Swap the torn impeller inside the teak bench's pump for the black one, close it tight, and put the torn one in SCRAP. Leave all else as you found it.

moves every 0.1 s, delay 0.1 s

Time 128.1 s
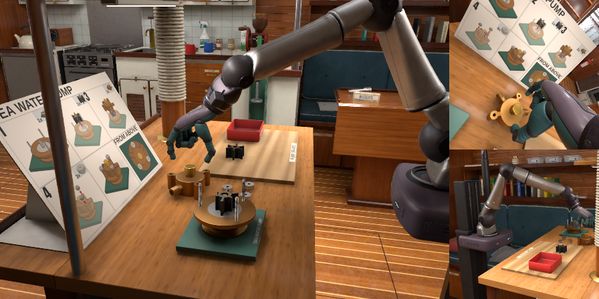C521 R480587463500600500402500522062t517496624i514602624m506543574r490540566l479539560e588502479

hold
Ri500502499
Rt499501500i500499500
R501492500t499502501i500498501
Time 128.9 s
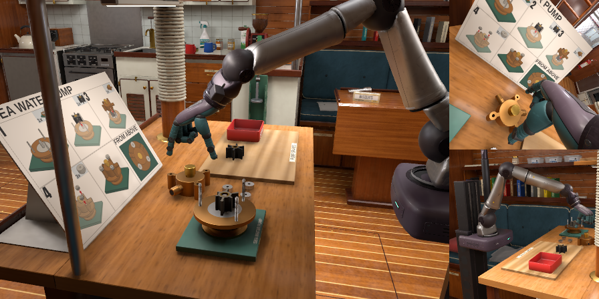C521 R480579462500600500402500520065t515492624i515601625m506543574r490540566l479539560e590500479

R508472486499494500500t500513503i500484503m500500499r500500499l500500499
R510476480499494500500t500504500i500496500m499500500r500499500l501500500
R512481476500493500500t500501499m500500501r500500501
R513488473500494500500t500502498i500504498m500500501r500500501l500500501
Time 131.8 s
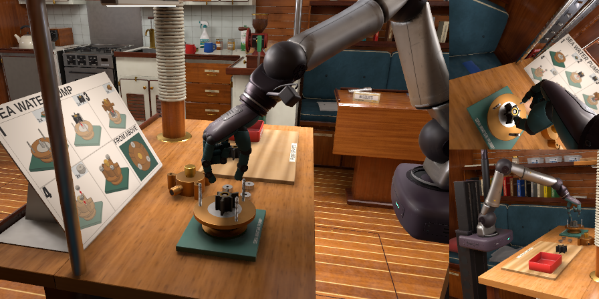C521 R500577415500600500404500474021t515521625i515572625m506543574r490540566l479539559e596497472

R501505501500477501500e485512529
R501505500499476501500
R501505501499476500500
R501505501499477500500
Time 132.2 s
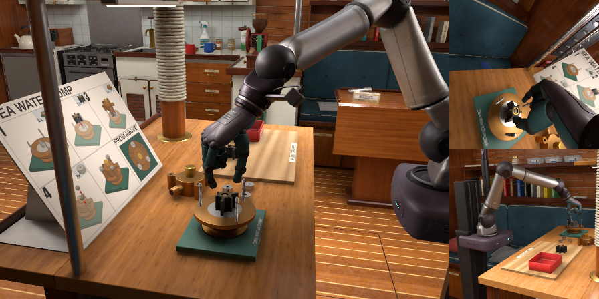C521 R500579415500600500415500448021t515521625i515572625m506543574r490540566l479539559e590501482

R501505501500477500500
R501509500500480500500
R502514500500484500500
R501518500499491500500
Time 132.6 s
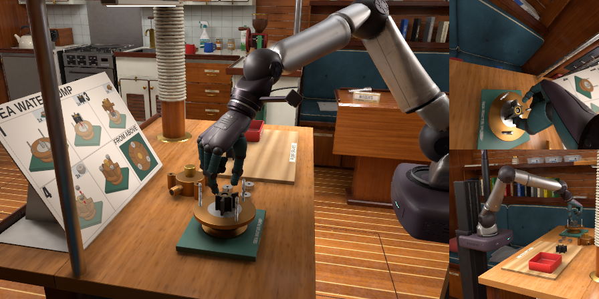C521 R500582415500600500430500429021t515521625i515572625m506543574r490540566l479539559e584508491

R502518500
R501513501
R502507501
hold
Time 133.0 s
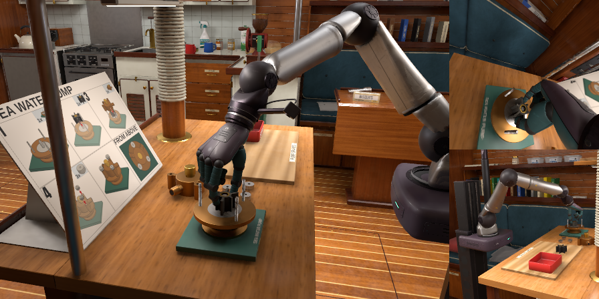C521 R500587415500600499432500426021t515521625i515572625m506543574r490540566l479539559e582511493

Rt500507500i500495500
R501499501
Rt500507500i500495500
Rt500506500i500495500
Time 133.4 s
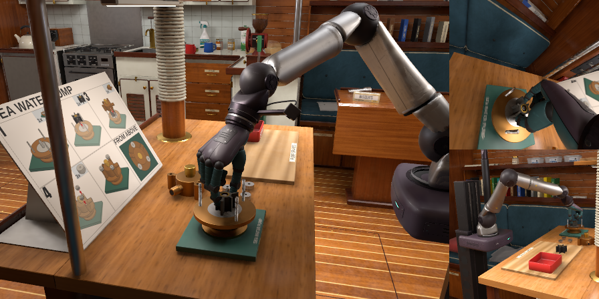C521 R500588415500600499432500426013t515528625i515568625m506543574r490540566l479539559e582511493

Rt500500499i500495500
Rt500503499i500497499
Rt501507498i501493498m500500498r500500498l500500498
Rt501510498i501493498m500500497r500500497l501500497
Rm500500497r500500497
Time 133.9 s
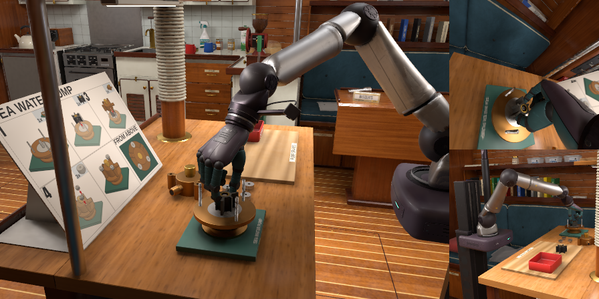C521 R500588415500600499432500427011t515529624i515566625m506543572r490540564l479539558e582511493

Rm500500497r500500497l501501497
Ri501493498m500500497r500500497
Rm500500497r500500497l500500498
Rm500500497r500500497l500500498
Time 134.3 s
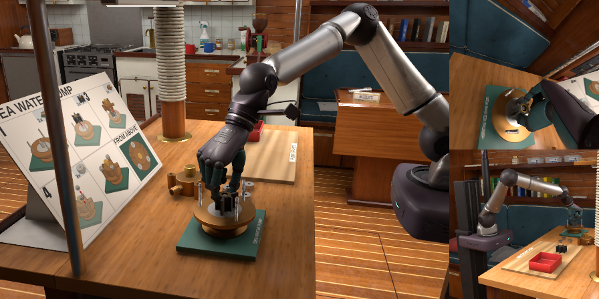C521 R500588415500600499432500427011t515529624i515566625m506543568r490540561l479540555e582511493

hold
R501498501m500500497r500501498l500501498
R501492501
R501486501
R501480500m500501499r499501499l500501499
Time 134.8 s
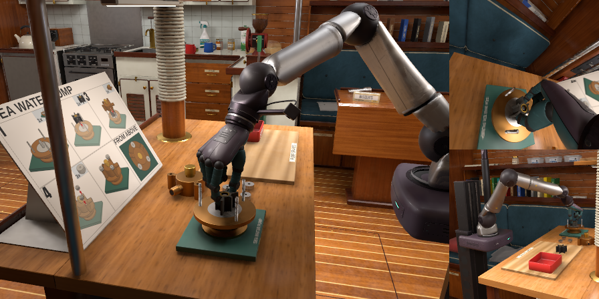C521 R500586415500600499432500426011t515529624i515566625m506544565r490541558l478541552e582510492

R501476501
R501470503
R502465507
R504467520
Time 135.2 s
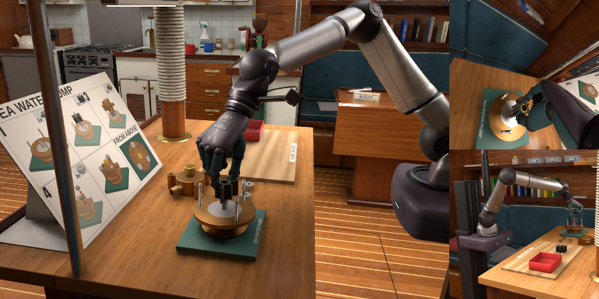C521 R500578416500600499432499427011t515529624i515566625m506544564r490542557l478542551e585508492

R505473535500502500500e519495518
R506483552500504500500
R508491562500506500500
R508496568500507500500
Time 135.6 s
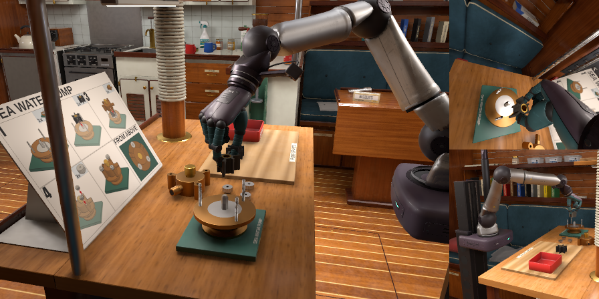C521 R502570428500600499430499428011t515529624i515566625m506544564r490542557l478542551e594506500

R509498570500508499500
R509499570501508499500
R509500570500508499500e530502525
R509500570500508500500e529504524
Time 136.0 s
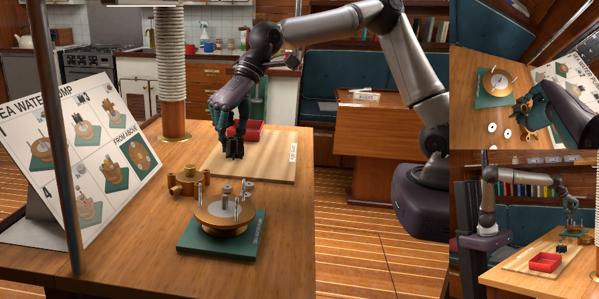C521 R505569452500600500424500435011t515529624i515566625m506544564r490542557l478542551e606505508

R508500570500508500500e527506524
R508499569500508500500e526506520
R508499569501508500500e524507519
R509499569500509500500
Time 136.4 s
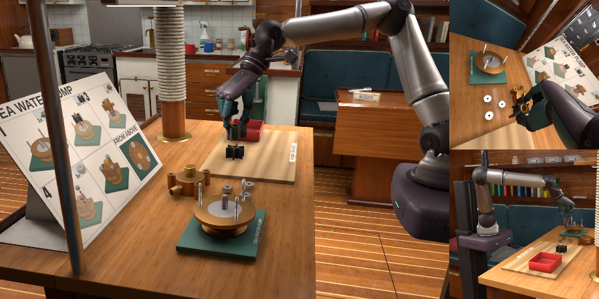C521 R508569476500600499418499443011t515529624i515566625m506544564r490542557l478542551e615507515

R508499570501509500500
R509500570500508499500
R508500569500508499500
R508500569500508500500
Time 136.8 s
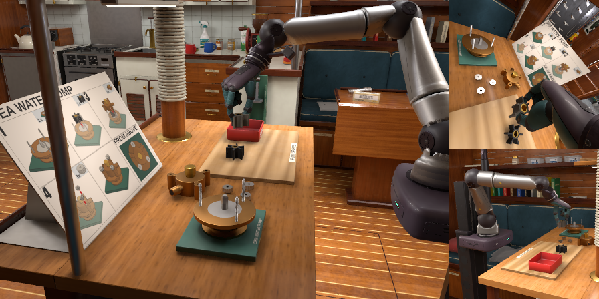C521 R511569500500600499412500452011t515529624i515566625m506544564r490542557l478542551e622510521

R508499569501508500500
R509500569501508500500e509514516
R508500569501508500500
R508502569500509500500
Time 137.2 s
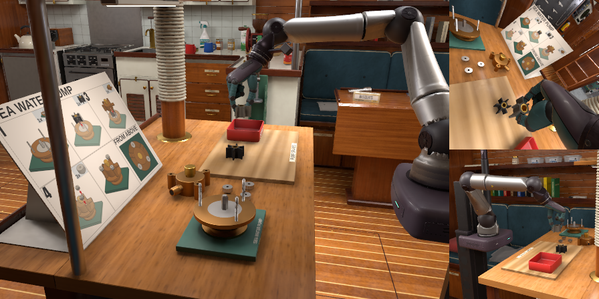C521 R514569524500600500408500460011t515529624i515566625m506544564r490542557l478542551e625515526

R508504568500508500500
R508508566500508500500
R508513563501508500500
R507519554501507500500
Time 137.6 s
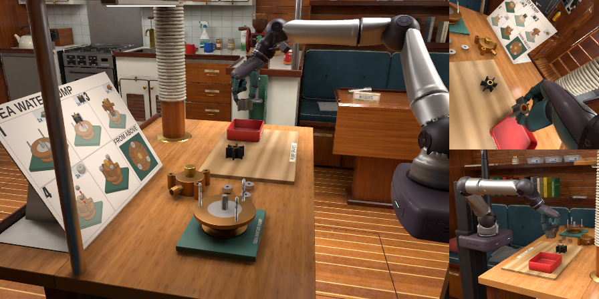C521 R517572550500600499404500471011t515529624i515566625m506544564r490542557l478542551e625520531

R505523542501506500500
R504524526500504500500e499517512
R502522514500503500500
R502514505
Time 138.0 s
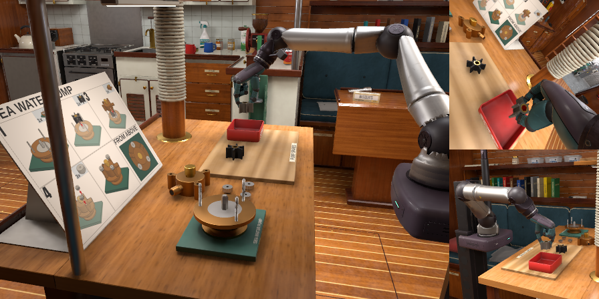C521 R519579561500600499403500476011t515529624i515566625m506544564r490542557l478542551e625526535

hold
R501501499
hold
hold
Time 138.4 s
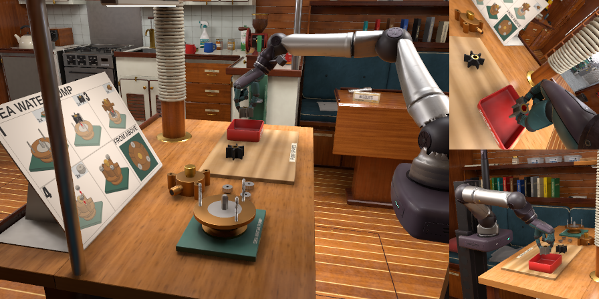C521 R519582562500600499403500477011t515529624i515566625m506544564r490542557l478542551e625527536

hold
hold
R500499498
R500499497
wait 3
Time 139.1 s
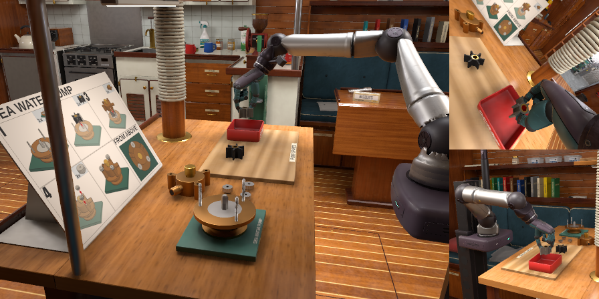C521 R519582562500600499403500477011t515529624i515566625m506544564r490542557l478542551e625527536

R503504494
R504510491
R504519490
R503524494
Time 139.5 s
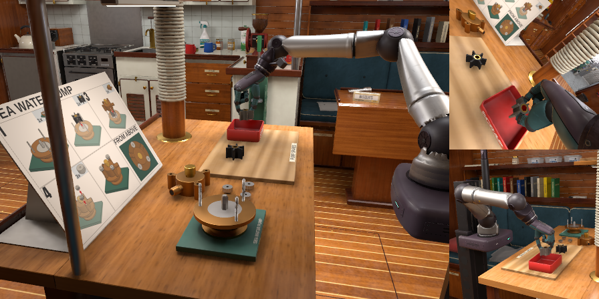C521 R519585560500600500403500477011t515529624i515566625m506544564r490542557l478542551e627526536

R502528496
R501527498
R501522499
R501517499t501506499i501494499r500501499
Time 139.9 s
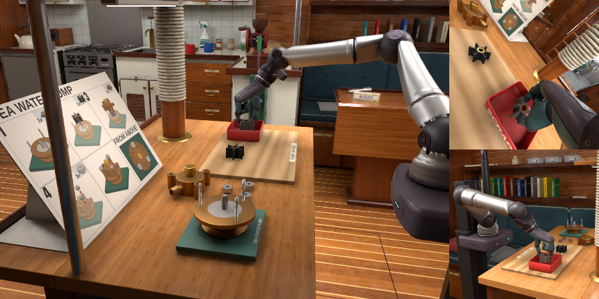C521 R520596559500600499403500477011t515529624i515566625m506544564r490542557l478542551e627529538

R501509499t500502500i500498500r500501500
R501504499t500499500i500501500r500499500
R500500499501500500500t500497500i500503500r500499500
Rt500495500i500505500
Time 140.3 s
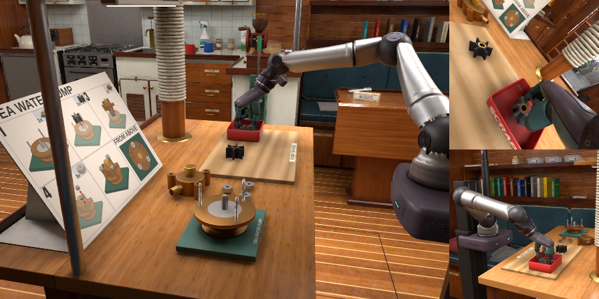C521 R520598559500600500403500477014t515527625i515568625m506544564r490541557l478542551e627530538

Rt500492500i500507500m500499505r500500502l501498502
Ri500504500m500500506r500499506l500499503
R501499499t500497500i500501500m500500506l500498506
Rm500500505
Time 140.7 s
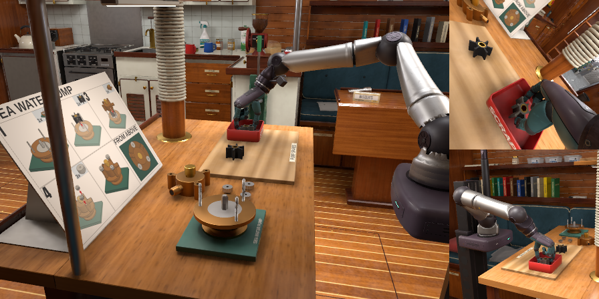C521 R520598559500600500403500477024t515520625i515574625m506544570r490540562l478540555e627530538

Rm500499504r500500502l500500503
Rm500500503r500500502l501500502
Rr500500502
Rr500500502
Rl500500501
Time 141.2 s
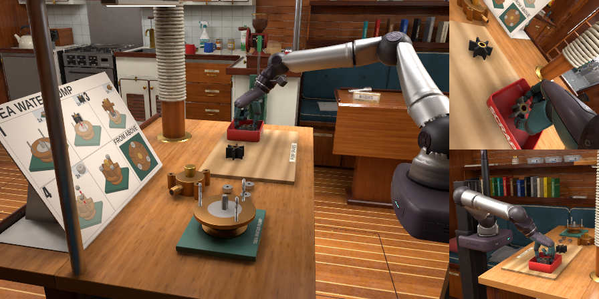C521 R520598559500600500403500477023t515520625i515573626m506544574r490540566l478539559e627530538

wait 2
R501484499500498500500
R500469497500496500500
R498459489500492500500e498493495
R496462478500489500500
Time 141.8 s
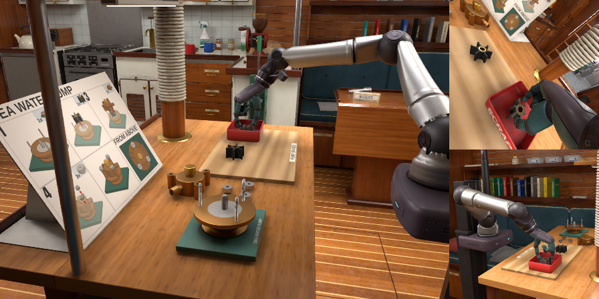C521 R519590558500600500404500473023t515520625i515573626m506544574r490540566l478539560e627528537

R493472462500485500500
R490481448500483500500
R488491436500481500500
R486495432500480500500
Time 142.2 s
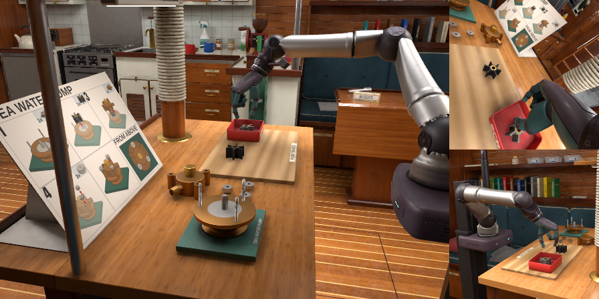C521 R516582543500600500411500455023t515520625i515573626m506544574r490540566l478539560e624525535

R487499431500479500500e481501497
R487500433500480500500t500501500e479503498
R489503440499482500500
R490506449499485500500
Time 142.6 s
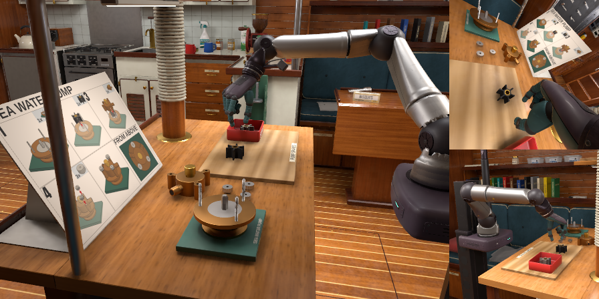C521 R510582520500600501424500435023t515521625i515573626m506544574r490540566l478539560e617526534

R493512464499488500500
R496515477500492500500
R499512489500495500500
R500506495
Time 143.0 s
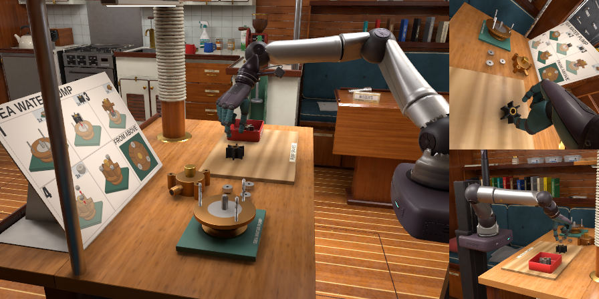C521 R508587510500600500432500427023t515521625i515573626m506544574r490540566l478539560e612528534

hold
hold
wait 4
R502507500
R502516501
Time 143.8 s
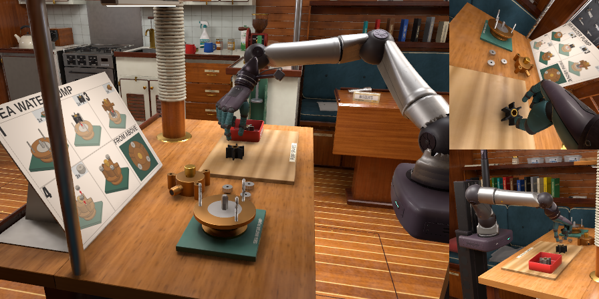C521 R508588510500600500433500426023t515521625i515573626m506544574r490540566l478539560e612528534

R502523501
R502524500
R501521499
R501517499
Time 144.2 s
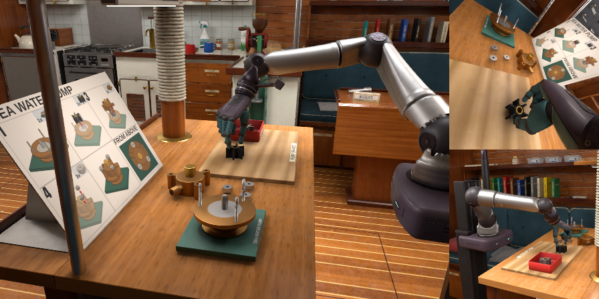C521 R508596511500600500432500426023t515521625i515573626m506544574r490540566l478539560e612531536

R501510499
hold
hold
Rt500506500i499495500
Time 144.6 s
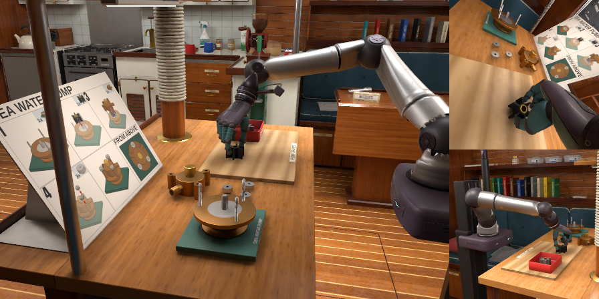C521 R509598510500600500433500426022t515521625i515573626m506544574r490540566l478539560e611532536

hold
Rt500506500i500494500
Rt500506500i500494500
Rt500506500i500494500
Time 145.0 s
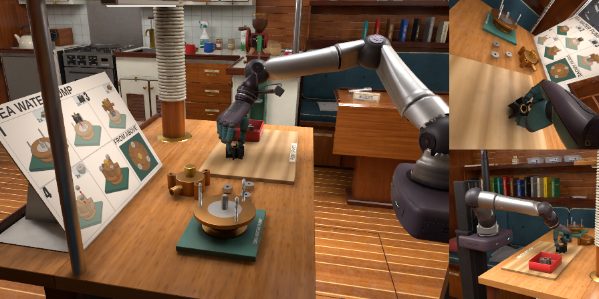C521 R509598510500600500432500426013t515528625i515567626m507544574r490540566l478539560e611532536

Rt500502499i500498499
Rt500506498i501494498m500500499r500500499l501500499
Rt501509497i502491497m500500497r500500497l501500497
hold
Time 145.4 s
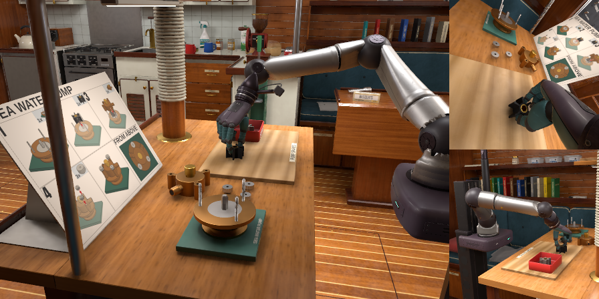C521 R508598510500600500432500426011t515529624i515565625m507544573r490540565l479539558e611532536

Rt501507498i501493498m500500497r500500497l501500497
Rt500503499i500496499m500500497r500500497
Rm500500497l500501498
Rr500501498
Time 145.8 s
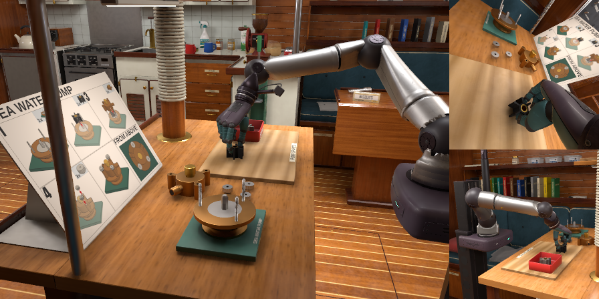C521 R508598510500600500432500426010t515529624i515565625m507544569r490540561l479540555e611532536

Rt500504499
R501497499
R501483499
R500467497
R500451491e503482489
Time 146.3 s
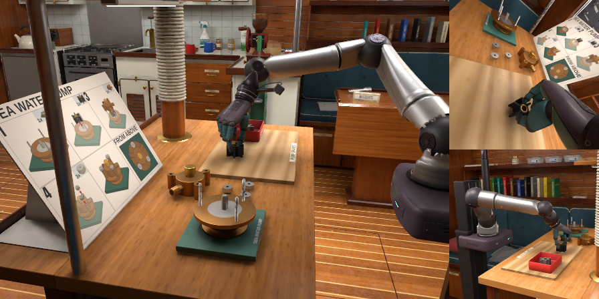C521 R508594510500600500432500426010t515529624i515565625m507544568r490541560l479540555e612530535

R499444482e501478485
R499445469e499477483
R498452458
R497464446500500500500
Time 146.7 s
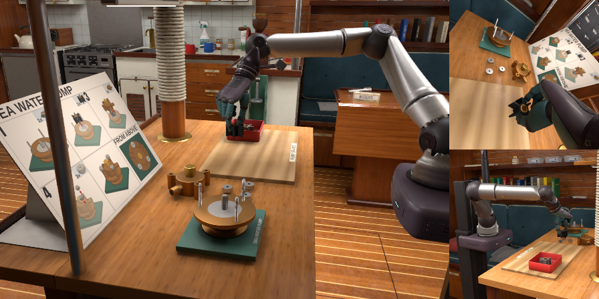C521 R508576502500600500432500426010t515529624i515565625m507544568r490541560l479540555e612522530

R496475439
R497486434
R497493432
R497497431
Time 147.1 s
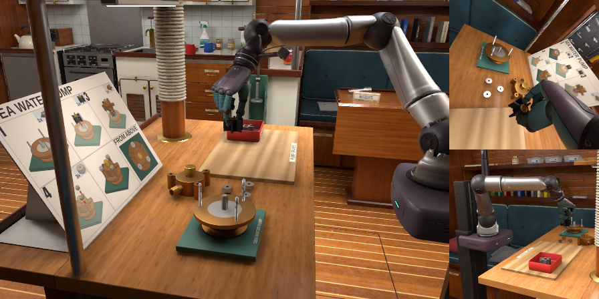C521 R506569480500600500432500426010t515529624i515565625m507544568r490541560l479540555e608515521

R496499431e481488476
R496499432e480489475
R497499432e479490473
R497499432e478490470
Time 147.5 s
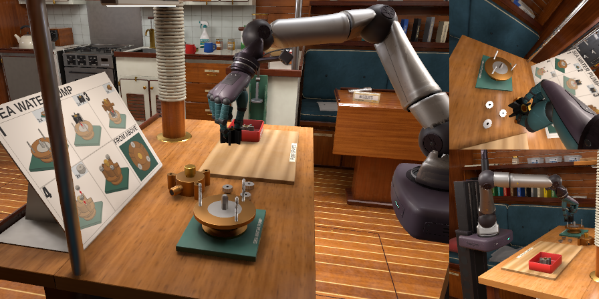C521 R503569453500600500432501426010t515529624i515565625m507544568r490541560l479540555e601510513

R497499432e477491468
R497499432e476493467
R496499433
R497500438t501505499i500495499m500500499
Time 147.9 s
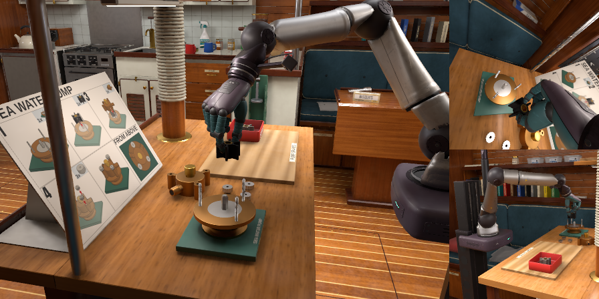C521 R501569433501600500432501426010t515529624i515565625m507544568r490541560l479540555e592508501

R498502445t501506499l500500499
R499508459t501507499i501494499m500500498r500501499
R499514471t501506499i501495499r500501498l500501499
R500519485t500503499i500496499r500501499
